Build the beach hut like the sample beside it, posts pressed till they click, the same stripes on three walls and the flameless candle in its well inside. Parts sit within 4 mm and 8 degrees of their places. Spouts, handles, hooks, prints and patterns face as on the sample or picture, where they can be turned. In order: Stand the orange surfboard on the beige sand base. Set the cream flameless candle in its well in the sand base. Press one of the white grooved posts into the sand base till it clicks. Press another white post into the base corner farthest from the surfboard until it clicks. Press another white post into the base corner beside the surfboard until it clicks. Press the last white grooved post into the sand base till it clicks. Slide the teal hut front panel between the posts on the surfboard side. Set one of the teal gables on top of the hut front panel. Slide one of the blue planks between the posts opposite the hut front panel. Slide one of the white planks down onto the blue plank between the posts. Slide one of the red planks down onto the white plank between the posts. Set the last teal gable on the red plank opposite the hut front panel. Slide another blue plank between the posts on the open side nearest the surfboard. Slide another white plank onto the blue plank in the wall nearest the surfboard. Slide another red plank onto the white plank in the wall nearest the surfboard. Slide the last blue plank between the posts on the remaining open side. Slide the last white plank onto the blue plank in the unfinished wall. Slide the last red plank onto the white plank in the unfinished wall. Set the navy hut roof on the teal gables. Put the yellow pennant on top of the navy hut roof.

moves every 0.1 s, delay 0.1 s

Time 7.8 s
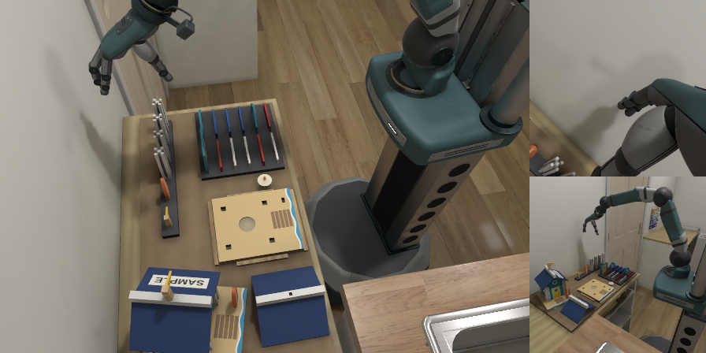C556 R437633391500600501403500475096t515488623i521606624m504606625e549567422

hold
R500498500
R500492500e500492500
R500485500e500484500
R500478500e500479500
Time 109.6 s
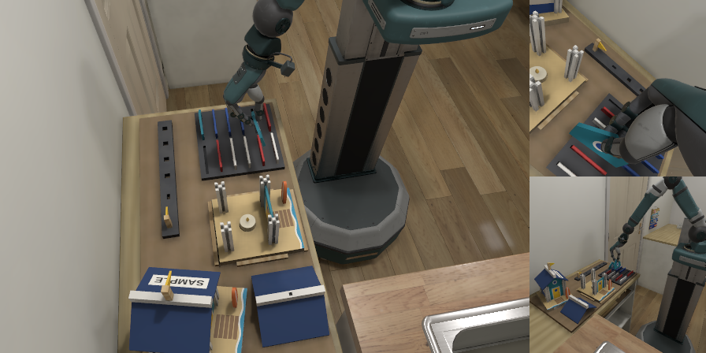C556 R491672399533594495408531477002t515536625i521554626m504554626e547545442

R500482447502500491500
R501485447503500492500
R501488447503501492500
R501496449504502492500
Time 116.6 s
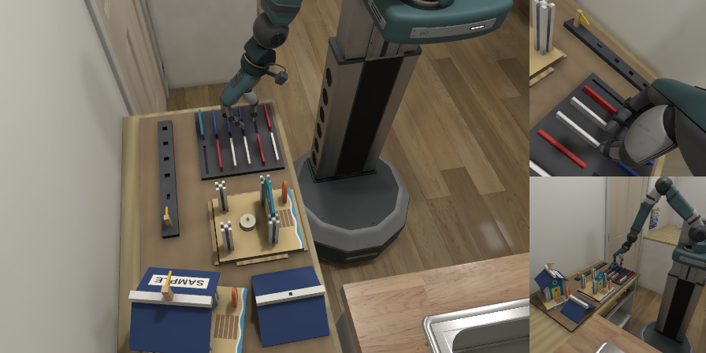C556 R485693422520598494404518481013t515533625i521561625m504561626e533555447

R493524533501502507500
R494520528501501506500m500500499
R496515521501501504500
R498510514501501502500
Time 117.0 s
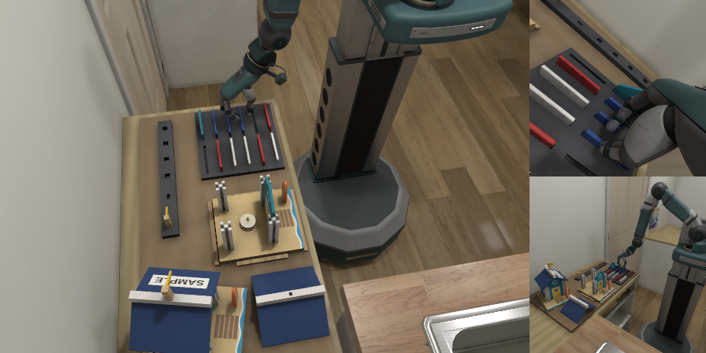C556 R482701434511599495402510483014t515532624i521561625m504561625e526561451

R498505507
hold
R500500501
hold
R500500500
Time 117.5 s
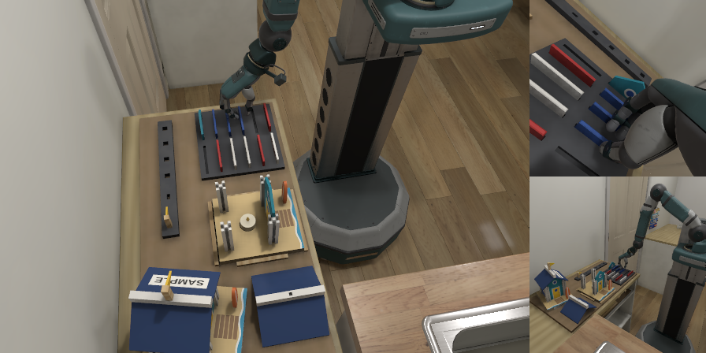C556 R482703436510599495402509483014t515532624i521561625m504561625e525563452

R500505500
R500510500
R500512500500500501500
R500511500
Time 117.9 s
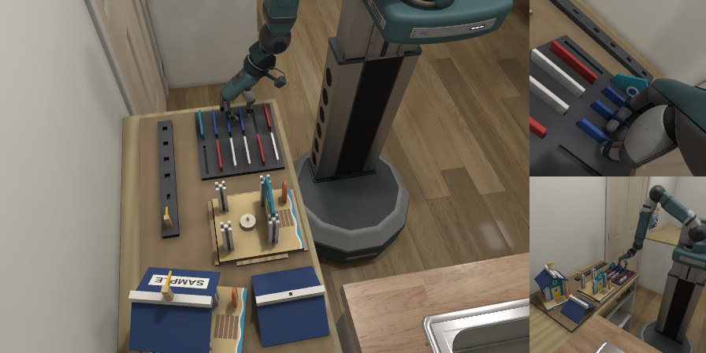C556 R482706436510599495402509483014t515532624i521561625m504561625e523565452

R500506500
hold
R500501500m500501501
Rt500504500i500496500m500496500
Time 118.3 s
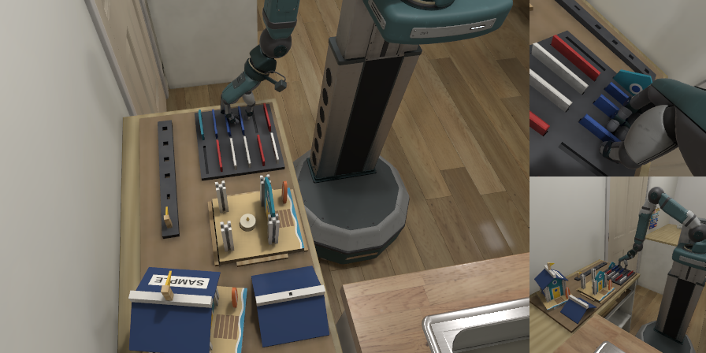C556 R482708436510599495402509483013t515532624i521561625m504560625e522567451

hold
Rt500504500m500496500
Rt500504500i500496500m500496500
Rt500504500i500496500m500496500
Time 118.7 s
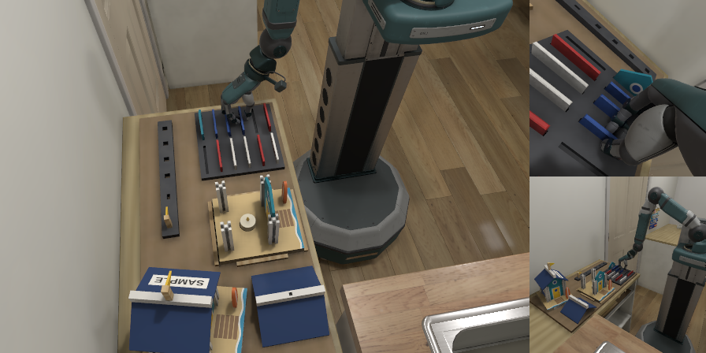C556 R482708436510599495402509483005t515536624i521557625m504556625e522567451

Rt500502500i500496500m500501500
Rt500501500i500498500m500499500
Rt500503499i499499499
hold
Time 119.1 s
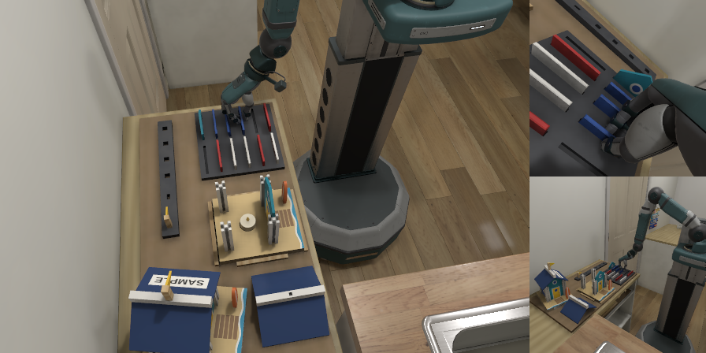C556 R482708436510599495402509483004t515537625i521555626m504556626e522567451

hold
R500493500
R500485500
R500477497500500499500
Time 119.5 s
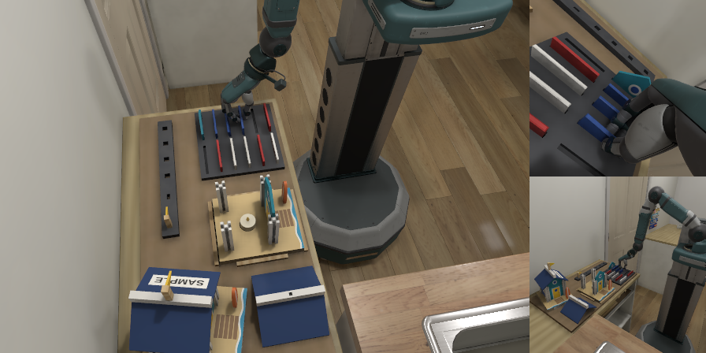C556 R482705436509599495402509483003t515537624i521556625m504556626e524564452

R499471491500499498500
R496470477499498496500
R494472462499498493500
R493476453499498491500
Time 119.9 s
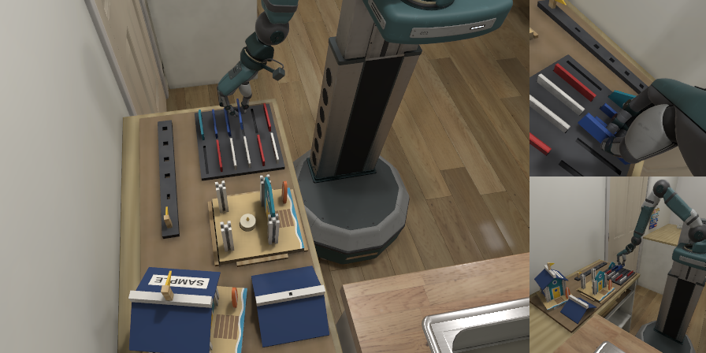C556 R481693427516599494403514481003t515537624i521556625m504555626e531556449

R492478450499498491500
R493479450500498491500
R493478449500498492500
R493478449501499492500
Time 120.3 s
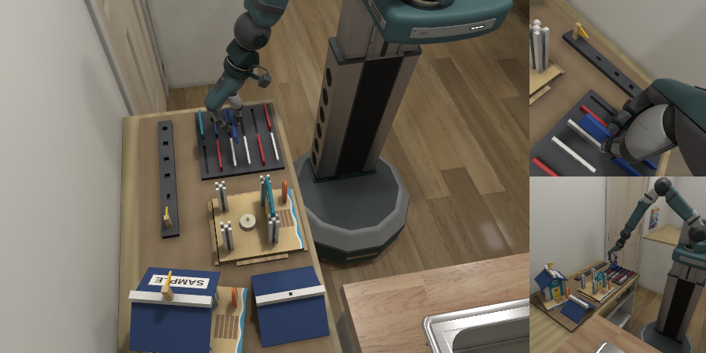C556 R478684406528596495406527478003t515537624i521556625m504555626e536555442

R493479448501500492500
R493480449502500492500
R493480449502500492500
R493481449503501492500
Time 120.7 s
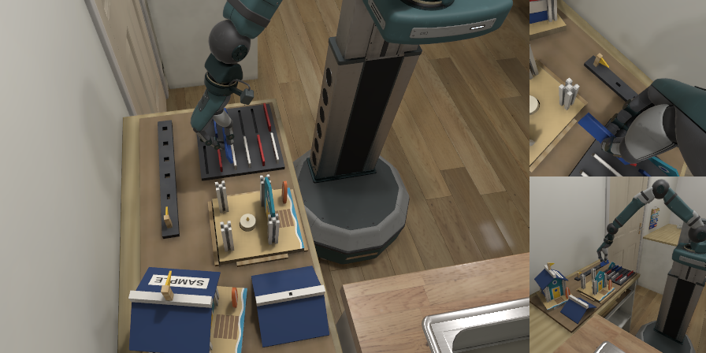C556 R475675385540592497410538479003t515537624i521556625m504555626e536560433

R494485449503502492500
R494494451503502493500
R494503454503502494500
R494510461503501495500
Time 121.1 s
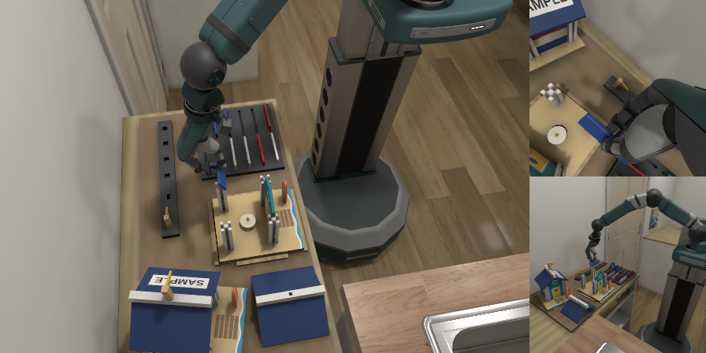C556 R472671364550587501415549484003t515537624i521556625m504555626e533574422

R495513469502501497500
R497512479501501498500
R498509487501501499500
R499504493
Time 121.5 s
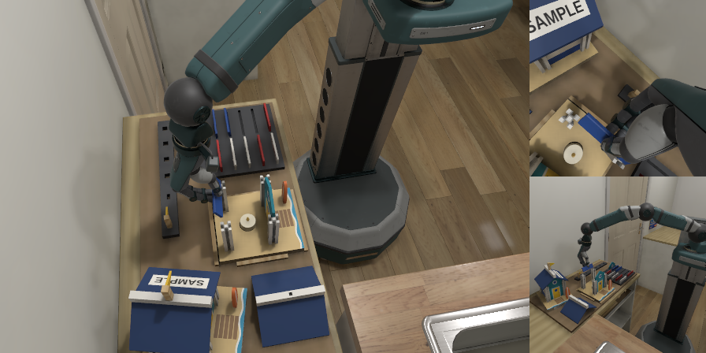C556 R471676354554584503417553486003t515537624i521556625m504555626e530590416

hold
R500500500
hold
hold
R499502499501497500500
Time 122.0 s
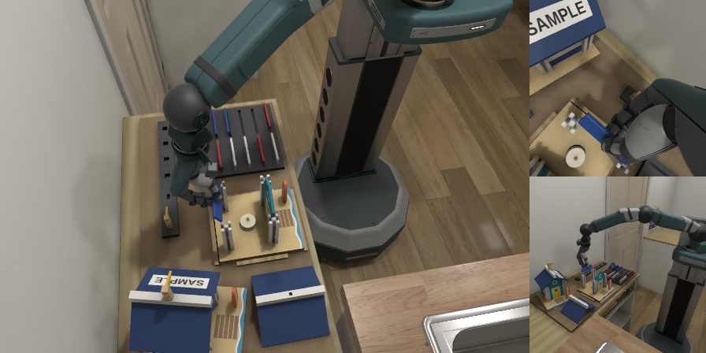C556 R471677354554584502417553486003t515537624i521556625m504555626e530590416

R500505499501494499500
R502506499501495499500
R502505500
R503505501
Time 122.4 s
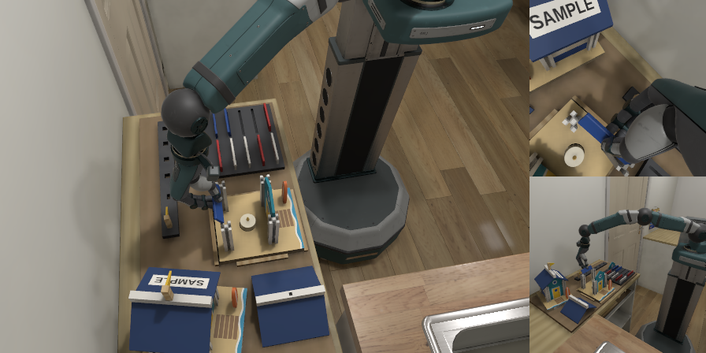C556 R471679354554584507418554482003t515537624i521556625m504555626e530594415

R502504501
R501502501
R501501502
R501502501
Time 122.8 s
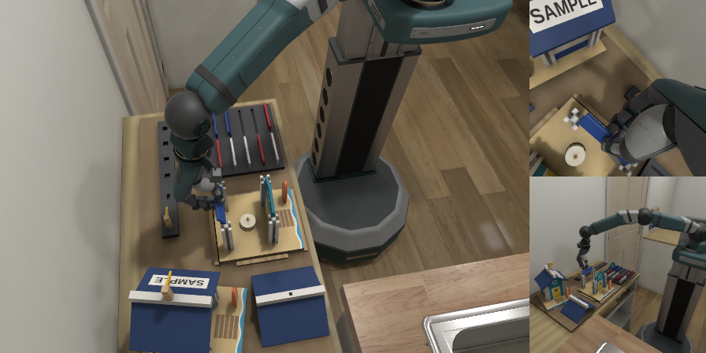C556 R472680354554584507418554482003t515537624i521556625m504555626e530593415

R501503500
R502502499
R503500500
R504499500500499500500
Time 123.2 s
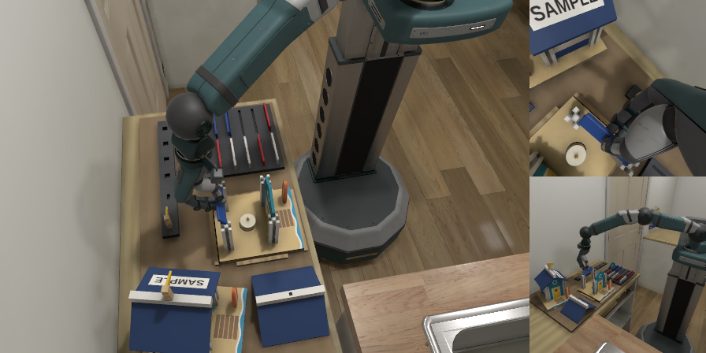C556 R472681354554584507418554482003t515538624i521556625m504555626e530593415

R504500500
R502501500
R500501500
hold
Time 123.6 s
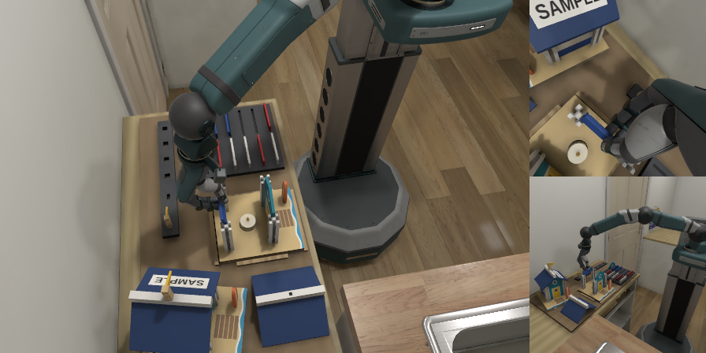C556 R473681354554584507418554481004t515537625i521556625m504555626e530592415

hold
R501501501
R503501501t499502499i500499500m500499499
R504501501
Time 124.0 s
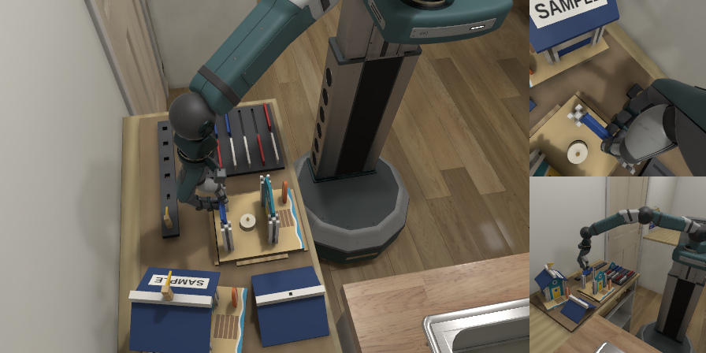C556 R473681354554584507418554481004t515536625i521556625m504555626e530591415

R504501501
hold
R502501500t500503499
hold
